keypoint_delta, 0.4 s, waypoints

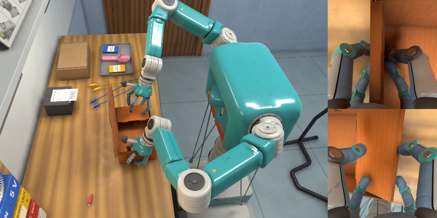R -93 872 775, -32 90 -29, 48 41 78, 62, tips 0 -37 123, 38 0 123, 0 37 123, -38 0 123. L -98 940 554, -49 86 -13, -73 -33 59, 17, tips 0 12 121, 19 0 120, 0 -18 121, -13 0 119. Base. Camera 958, 2 75 66, 100 -3 0

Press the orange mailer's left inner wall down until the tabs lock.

R499504500508506510495494488t500501500i499500500m500496500r502500500 L506496493493494507484494511t500499500i500500500m500501500r500500500 B500500500
